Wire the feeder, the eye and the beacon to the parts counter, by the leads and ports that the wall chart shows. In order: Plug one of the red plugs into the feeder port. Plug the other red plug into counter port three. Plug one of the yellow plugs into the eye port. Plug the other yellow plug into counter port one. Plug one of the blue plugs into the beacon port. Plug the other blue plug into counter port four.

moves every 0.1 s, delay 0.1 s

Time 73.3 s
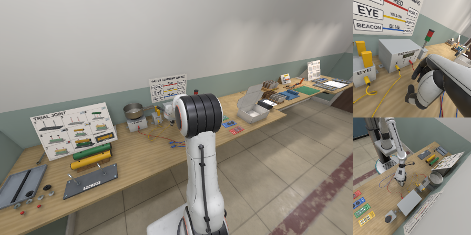C537 R499654438482595524549488586009t524545655i525588657m509562605r486557594l470555585e518540307

R507499471500481499500
R507500470500481499500
R507500474501484499500
R505502479501487500500
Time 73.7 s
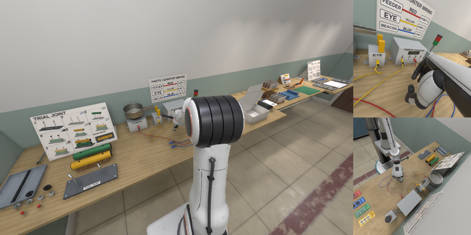C537 R501653425479596519522486596009t524545655i525588657m509562605r486557594l470555585e523536297

R503504481500489501500
R503505481499489500500
R504504478499487500500
R506506472499483500500
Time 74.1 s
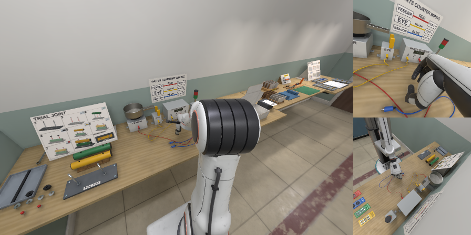C537 R503654416477596516504485599009t524545655i525588657m509562605r486557594l470555585e525535292

R507506469499481501500
R506507470499482501500
R506510473498483501500
R505510477497485502500
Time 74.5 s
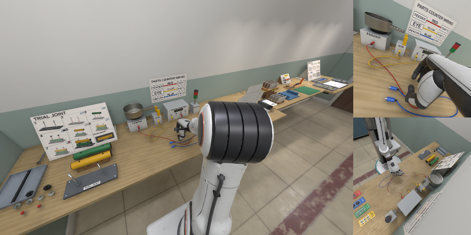C537 R505657403473596509477485596009t524545655i525588657m509562605r486557594l470555585e527535289

R505510482497489502500
R504510487497492502500
R502507493
hold
